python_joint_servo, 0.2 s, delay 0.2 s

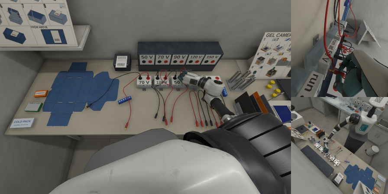R joints -8 40 65 -38 43 -8, 468 -444 85, 92 -19 -36, 22 97 6, 0, tips 18 35 106, 19 55 108, 6 46 62, -10 44 55, -23 42 50. Torso joints 429. Base. Head -20 60. Camera 54 -28 714, 46 -17 -87, -34 -94 0
arm.servo_j([-0.138, 0.694, 1.137, -0.655, 0.747, -0.144])
arm.gripper.move(0.000)
arm.move_thumb(0.018, 0.035, 0.106)
arm.move_index(0.019, 0.055, 0.108)
arm.move_middle(0.006, 0.046, 0.062)
arm.move_ring(-0.010, 0.044, 0.055)
arm.move_little(-0.023, 0.042, 0.050)
torso.move(0.429)
base.move(0.000, 0.000, 0.000)
head.move(-0.350, 1.051)

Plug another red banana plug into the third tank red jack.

arm.servo_j([-0.129, 0.683, 1.116, -0.661, 0.758, -0.153])
arm.move_thumb(0.020, 0.050, 0.097)
arm.move_index(0.022, 0.038, 0.097)
arm.move_middle(0.006, 0.045, 0.063)
arm.move_little(-0.022, 0.042, 0.050)
